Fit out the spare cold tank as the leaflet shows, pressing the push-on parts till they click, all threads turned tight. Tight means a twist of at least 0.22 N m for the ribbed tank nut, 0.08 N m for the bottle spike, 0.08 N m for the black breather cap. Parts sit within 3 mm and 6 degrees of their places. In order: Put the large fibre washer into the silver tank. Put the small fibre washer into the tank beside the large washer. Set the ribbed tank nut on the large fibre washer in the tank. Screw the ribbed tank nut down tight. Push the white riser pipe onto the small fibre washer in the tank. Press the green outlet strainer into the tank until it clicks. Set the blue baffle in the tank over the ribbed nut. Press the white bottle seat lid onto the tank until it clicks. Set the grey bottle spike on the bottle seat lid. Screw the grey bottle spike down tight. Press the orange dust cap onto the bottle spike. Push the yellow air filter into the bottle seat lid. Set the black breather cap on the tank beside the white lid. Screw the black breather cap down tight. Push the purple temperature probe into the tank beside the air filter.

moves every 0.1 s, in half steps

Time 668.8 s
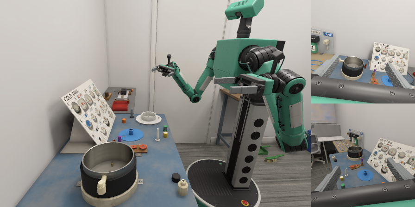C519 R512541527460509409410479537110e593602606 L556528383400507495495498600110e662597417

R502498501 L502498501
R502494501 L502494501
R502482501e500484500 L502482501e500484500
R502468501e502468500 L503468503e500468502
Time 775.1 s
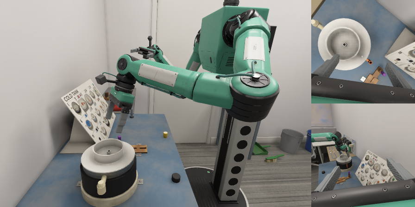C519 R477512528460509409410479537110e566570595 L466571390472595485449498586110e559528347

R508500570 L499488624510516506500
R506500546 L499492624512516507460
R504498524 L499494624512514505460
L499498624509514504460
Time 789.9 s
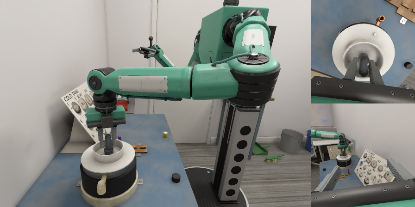C519 R478512539460509409410478537110e569568600 L467582369500600500590500544027e556517343

L502498501500388500500
L502498501500388500500
L502498501500390500500
L502498501500390498500
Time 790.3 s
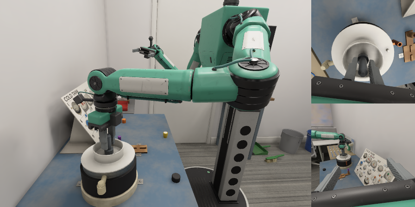C519 R478512539460509409410478537110e569568600 L467582369499600500527500596027e556519344

L502496501500390500500
L502498501500390500500
L502498501500388500500
L502498501500388500500
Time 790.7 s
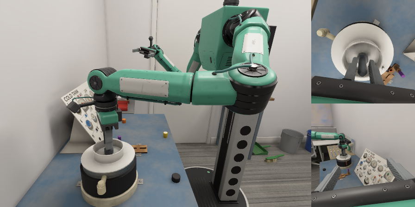C519 R478512539460509409410478537110e569568600 L467582369499600500446500584027e557522345

L502498500502390500500
L502498501502390500500
L502498501500388498500e498526515
L502500501500388498500
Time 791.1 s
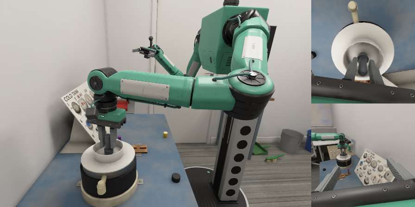C519 R478512539460509409410478537110e569568600 L467582369499600500401499517027e557526347

L502498501500390500500
L502498501500390500500
L502498501500400500500
L502498500500440498500
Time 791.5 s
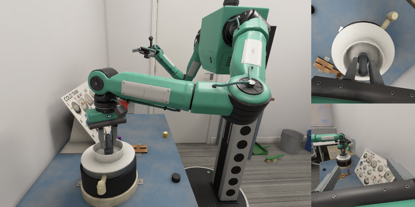C519 R478512539460509409410478537110e569568600 L467582369499600500414499449027e558531349

L502498501500480500500
hold
hold
L502496501500500500488
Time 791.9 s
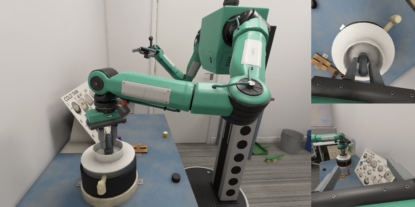C519 R478512539460509409410478537110e569568600 L467582369499600500419499442027e558531350

hold
L500498502
L500498502500502500496
hold
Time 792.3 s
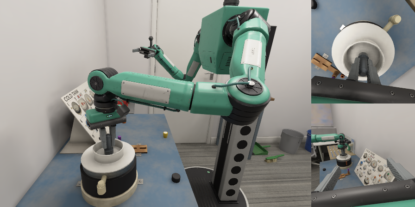C519 R478512539460509409410478537110e569568600 L467582369499600500419499442017e558531350

L502498501500500500500
hold
L502498501500528500500
L500498502500574500500
L500498502500602500500
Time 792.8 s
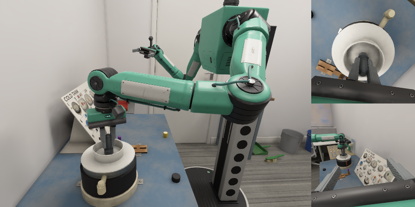C519 R478512539460509409410478537110e569568600 L467582369500600500406500465017e558529349

L500498502500610502500
L500498502500610502500
L500498502499612502500
L500498502499612502500
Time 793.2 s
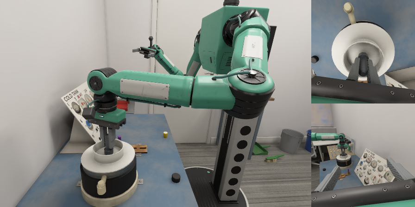C519 R478512539460509409410478537110e569568600 L467582369500600500407500536017e557525346

L500498502500610502500
L500498502500610502500
L499498502500612502500
L499498502500612502500
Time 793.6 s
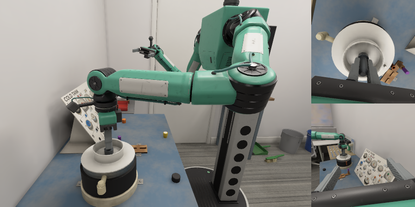C519 R478512539460509409410478537110e569568600 L467582369501600500474500597017e556521345

L499498502501610504500
L499498502501610504500
L499498502500612502500
L499498502500612502500
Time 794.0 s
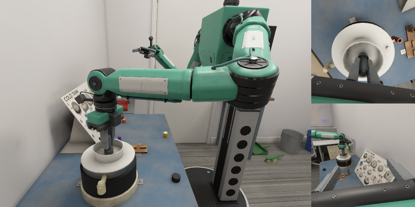C519 R478512539460509409410478537110e569568600 L467582369500600499555500584017e556518344

L499498502500610502500
L499496502500610502500
L499496502500612502500
L499496502500612502500
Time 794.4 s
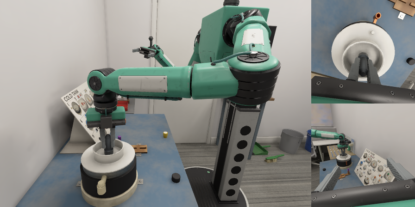C519 R478512539460509409410478537110e569568600 L467582368500600499599500515017e555516343

L499496502500610502500
L499496502500610502500
L499496502500612502500
L499496502500612502500
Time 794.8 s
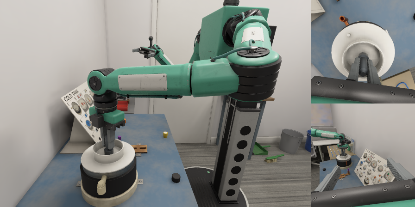C519 R478512539460509409410478537110e569568600 L467582369500600499578500437017e555513342

L499496502500610502500
L499496502500582502500
L499496502500538502500
hold
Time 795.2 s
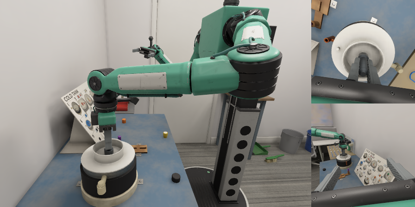C519 R478512539460509409410478537110e569568600 L467582369500600500530500405017e555512342

hold
L502498501500500500500
hold
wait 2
L500498502500498500510
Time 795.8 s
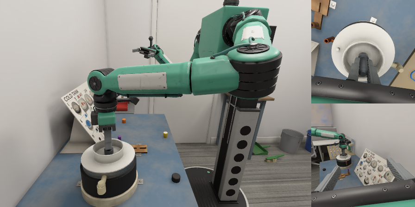C519 R478512539460509409410478537110e569568600 L467582369500600499529500404017e555512342

hold
L499496502
hold
L502496501500494502500
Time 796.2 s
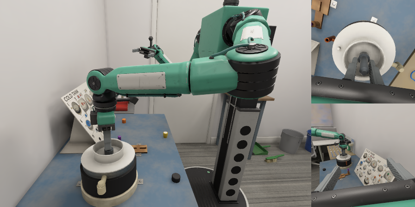C519 R478512539460509409410478537110e569568600 L466582369500600500530500405027e554512342

L502498501500458502500
L502498501500416500500
L502498501502394500500
L502498501502388500500
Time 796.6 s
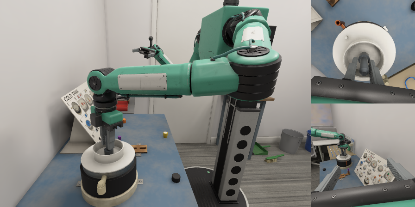C519 R478512539460509409410478537110e569568600 L467582369499600500581501441027e555513342

L502498501500388500500
L502496501500390500500
L502498501500390500500
L502498501500388500500
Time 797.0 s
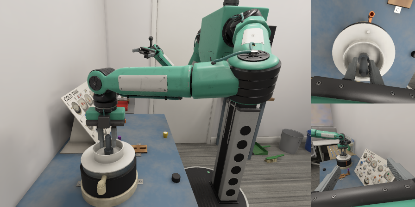C519 R478512539460509409410478537110e569568600 L467582369499600500600501510027e555515343

L502498501502388500500
L502498501502390500500
L502498501500390500500
L502498501500390500500
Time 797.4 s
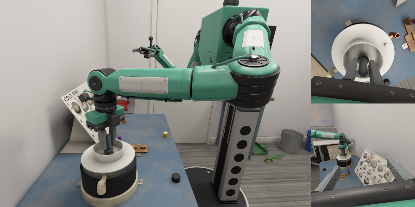C519 R478512539460509409410478537110e569568600 L467582369499600500550500586027e556518343

L502498501500388500500
L502498501500388498500
L500496502500390500500
L502498501500390500500
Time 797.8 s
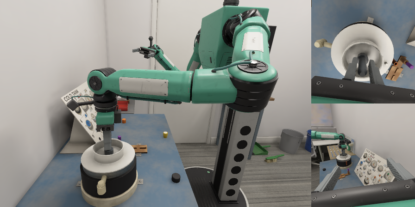C519 R478512539460509409410478537110e569568600 L467582369499600500469500595027e556520345

L502498501500390500500
L502498501500388500500
L502498501502388500500
L502498501502390500500
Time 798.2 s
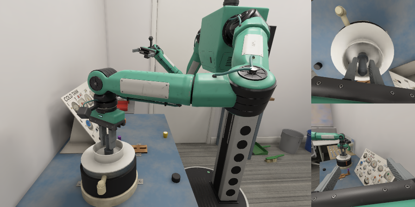C519 R478512539460509409410478537110e569568600 L467582369499600500409499541027e557524346

L502498501500390498500
L502500501500390498500
L502498500500388500500
L502498500500394500500
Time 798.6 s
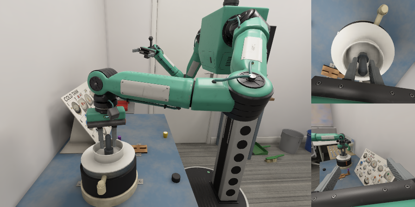C519 R478512539460509409410478537110e569568600 L467582369499600500408499460027e558527348

L502498501500432500500
L502498501500474500500
hold
hold
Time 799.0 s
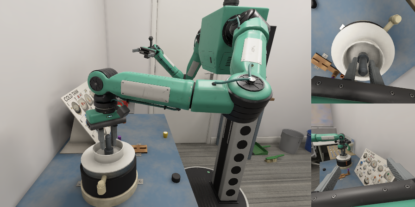C519 R478512539460509409410478537110e569568600 L467582369499600500419499442027e558529348

L502498501500500500487
hold
hold
hold
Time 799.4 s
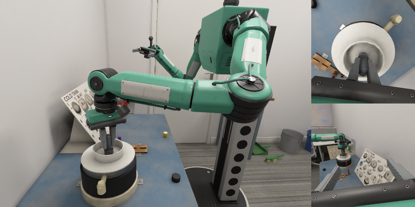C519 R478512539460509409410478537110e569568600 L467582369499600500419499441017e558529348

L502498501500506500500
L502498501500544500496
L500498502500586500500
L500498502500606500500
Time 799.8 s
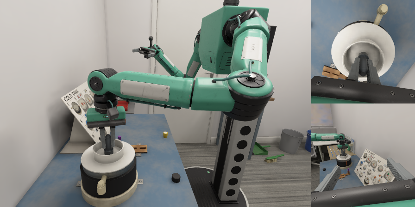C519 R478512539460509409410478537110e569568600 L467582369500600500402500481017e557527348

L500498502500610502500
L500498500500610502500
L500498500499610502500
L500496500499612502500
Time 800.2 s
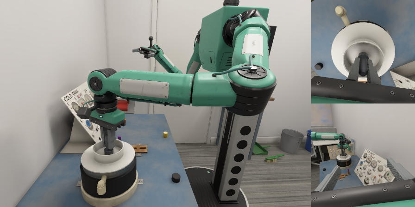C519 R478512539460509409410478537110e569568600 L467582369500600500420500560017e557523346

L498496500500612502500
L499496502500610502500
L499496502501610504500
L499496502501612504500
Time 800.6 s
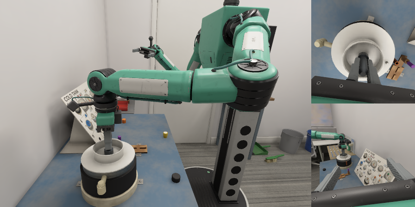C519 R478512539460509409410478537110e569568600 L467582369500600500491500600017e556520344

L499496502500612502500
L499496502500610502500
L497496503501610504500
L497496503501612504500
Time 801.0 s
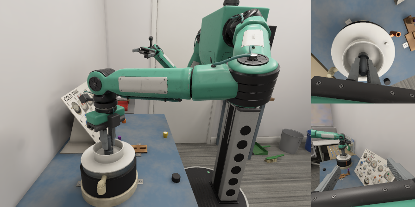C519 R478512539460509409410478537110e569568600 L467583368500600499568500574017e555517343

L497496505500612502500
L499496504500610502500
L499496504500610502500
L499496504500612502500
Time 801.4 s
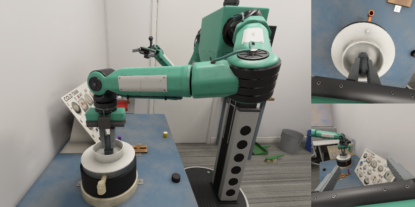C519 R478512539460509409410478537110e569568600 L467583368500600499600500499017e555515343

L499496504500612502500
L499496504500612502500
L499496504500612502500
L499496504500610502500
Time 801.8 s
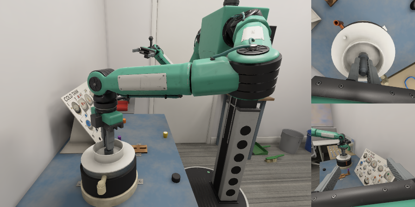C519 R478512539460509409410478537110e569568600 L467583368500600499566500425017e555513342

L499496504500606502500
L499496504500570502500
hold
L499496504500504502500
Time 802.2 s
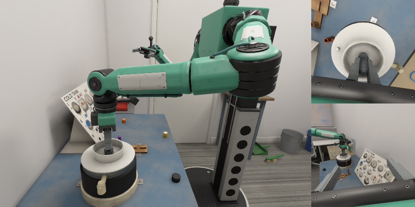C519 R478512539460509409410478537110e569568600 L467583368500600499530500405017e554512342

hold
L499496504500500502510
hold
hold
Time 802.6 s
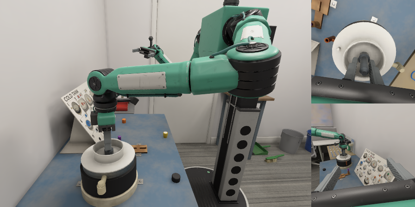C519 R478512539460509409410478537110e569568600 L466583369499600500530500404027e554512342

L502496501
L504496499500494500500
L504498499502460500500
L502498501502420500500
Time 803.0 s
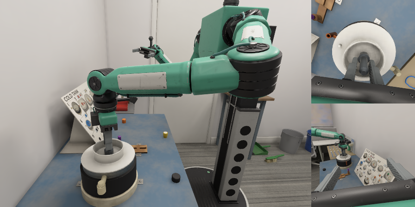C519 R478512539460509409410478537110e569568600 L467582369499600500549501413027e555512342

L502498501500398500500
L502498501500394500500
L502498501500396500500
L502498501500396500500
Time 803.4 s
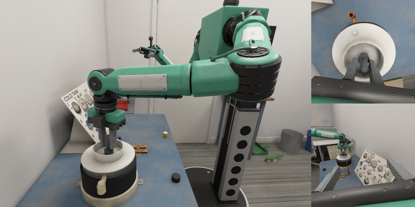C519 R478512539460509409410478537110e569568600 L467582369499600500593501464027e555514342

L502498501500394500500
L502498501502394500500
L500498502502396500500
L502498501500396500500
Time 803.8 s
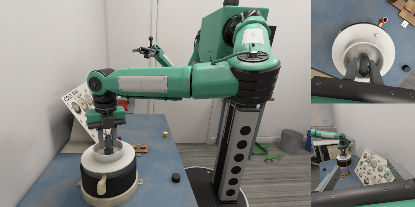C519 R478512539460509409410478537110e569568600 L467583369499600500587500550027e555516343

L502498501500396500500
L502498501500396500500
L502498501500394500500
L502496501500394500500
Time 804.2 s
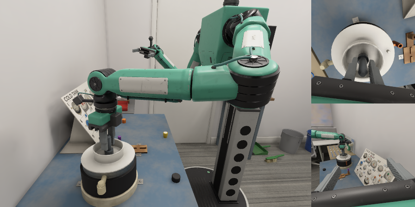C519 R478512539460509409410478537110e569568600 L467582369499600500525500597027e556518344

L502498501502396500500
L502498501502396500500e499522511
L502498501500394498500
L502498501500394498500
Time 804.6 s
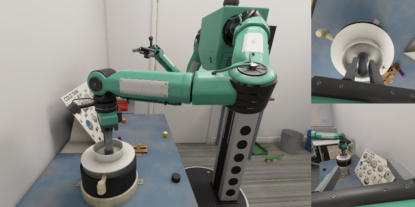C519 R478512539460509409410478537110e569568600 L467582369500600500448500586027e557522345

L502498501500396500500
L502498501500396500500
L502498501500394500500
L502498501500400500500
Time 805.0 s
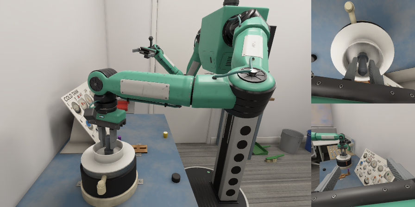C519 R478512539460509409410478537110e569568600 L467583369499600500403499523027e557525346

L502498501500436498500
L502496500500476500500
hold
L502498501500500500500
